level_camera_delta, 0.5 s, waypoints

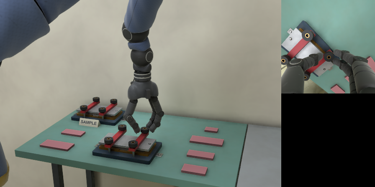R 0 501 1146, 1 100 0, 92 -1 39, 31, tips 0 -27 176, 15 26 178, -15 26 178. Base. Camera 1376, -1 31 95, 100 2 0

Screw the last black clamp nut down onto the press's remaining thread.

R500500498500502500492t500504500i500496500m500495500 B500500500
